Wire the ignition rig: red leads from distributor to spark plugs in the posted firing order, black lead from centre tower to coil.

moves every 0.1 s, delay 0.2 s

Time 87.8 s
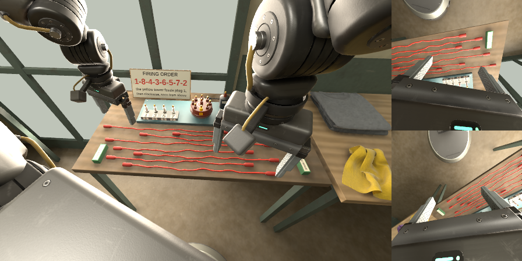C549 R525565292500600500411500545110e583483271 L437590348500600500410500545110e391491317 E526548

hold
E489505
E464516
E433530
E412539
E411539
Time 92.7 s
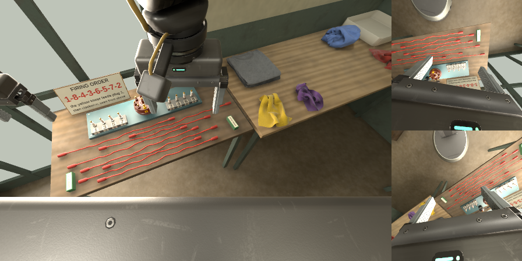C560 R495562301500600500400500500110e556480309 L391586312500600501400500500110e363487266 E500560

B549501515
B556501517
B561501517
B565501518
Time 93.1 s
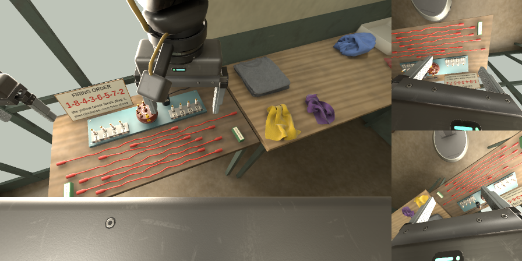C561 R495562300500600500400500500110e557480304 L391586312500600500400500500110e363487262 E500560

B569501520
B569501520
B570501520
B569501520
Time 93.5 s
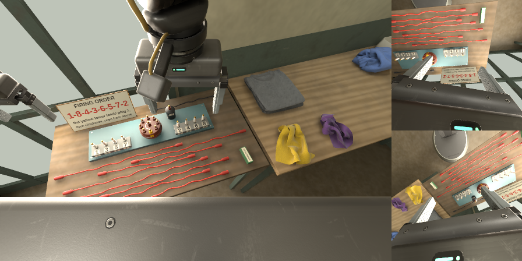C561 R495562300500600500400500500110e557480308 L391586312500600500400500500110e363487265 E500560

B566501520
B560501518
B555501516
B549501514
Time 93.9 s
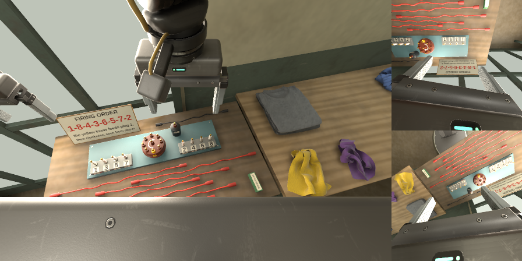C561 R495562300500600500400500500110e557480303 L391586312500600500400500500110e364487261 E500560

B542501512
B533501509
B524500506
B514500502
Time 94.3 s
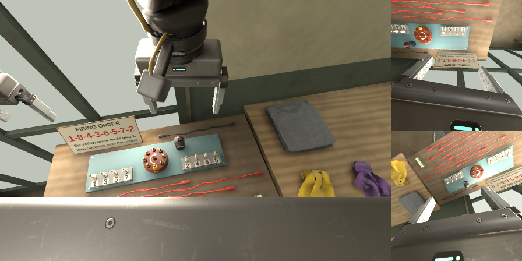C561 R495562300500600500400500500110e557480305 L391586312500600500400500500110e363487262 E500560

hold
hold
hold
hold
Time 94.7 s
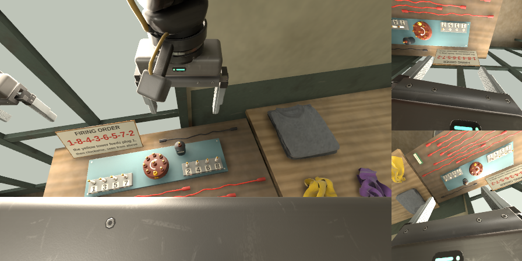C561 R495562300500600500400500500110e557480307 L391586312500600500400500500110e363487263 E500560

hold
hold
hold
hold
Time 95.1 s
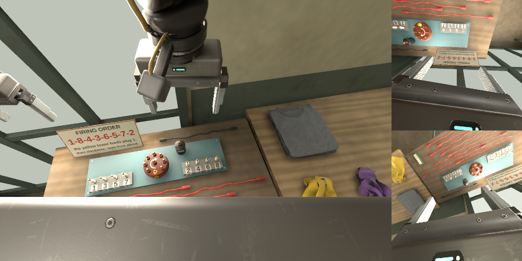C561 R495562300500600500400500500110e557480308 L391586312500600500400500500110e363487264 E500560

hold
R504507505499504503495 L500503499501503499495
R507516513498509506490 L500508502503505497490
R511525521496513509500 L499513504504508495500
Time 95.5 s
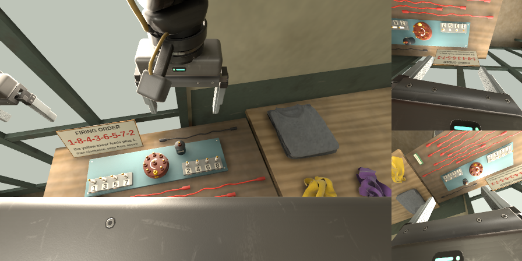C561 R495562300500600500400500501110e557480308 L391586312500600500400500501110e363487264 E500560

R512529525495515510494 L499515505504510494492
R512529525495517511500 L499516504505510494500
R512527523495517512495 L499516503505510494495
R511525520495517512500 L500516502506510495500
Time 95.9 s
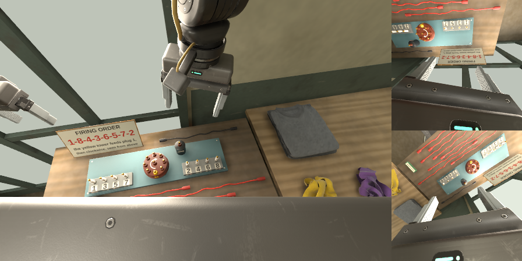C561 R498570307489599496402490516095e567489316 L391591313506600504401506510095e358493261 E500560

R510525519494517512495 L500516502506511495495
R509524519494516512500 L500516503506511495500
R509524520495516512495 L499516504506510495495
R508523519495516512500 L500516504507510495500
